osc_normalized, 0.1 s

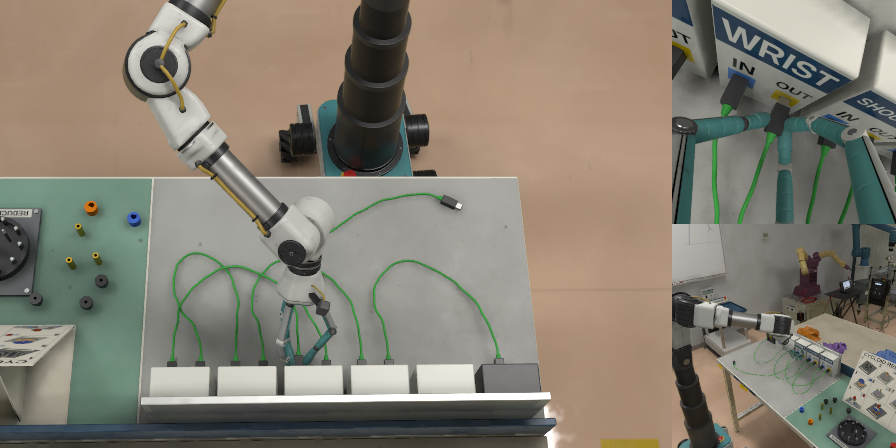R 684 -251 52, 57 -14 -81, -19 -98 3, 7, tips 0 -22 198, 5 2 200, -2 2 199. Base. Camera 1171 -298 1753, -40 8 -91, 11 99 4

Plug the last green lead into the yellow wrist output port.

[0.023, -0.001, 0.000, -0.022, -0.001, 0.000, 0.57, 0.000, 0.000, 0.000, 0.000, 0.000, 0.000, 0.000, 0.000, 0.000, 0.000, 0.000, 0.000]
